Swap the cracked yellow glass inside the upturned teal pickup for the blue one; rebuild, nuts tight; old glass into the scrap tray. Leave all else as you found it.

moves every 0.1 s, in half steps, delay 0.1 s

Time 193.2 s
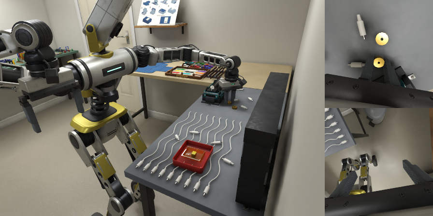C527 R431571369500600500436500423110e361532377 L586628501500600500402500480023e536572553

L500434510500476500500
L501436532500474500500
L503448556500472500500
L504460582500468502500
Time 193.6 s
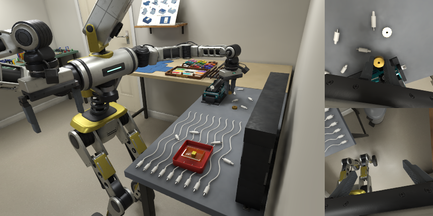C527 R431571369500600500436500423110e361532377 L586614507501600500408501461023e534568557

L504470598500466502500
L507478606500466500500
L505484608500466500500
L505486608500466500500
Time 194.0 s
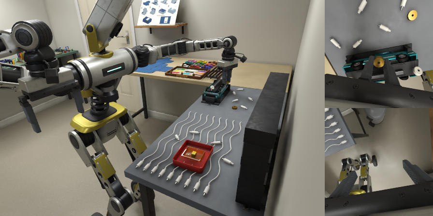C527 R431571369500600500436500423110e361532377 L587609530500600500421500439023e526564567

L507486604500466500500
L506486586500472500500
L504488564502478500500
L501502538502482500500
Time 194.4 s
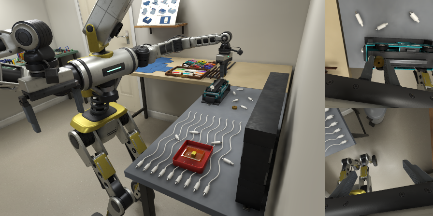C527 R431571369500600500436500423110e361532377 L588606548500600500435500424023e521562573

L500514518500486500500
L500514506
hold
hold
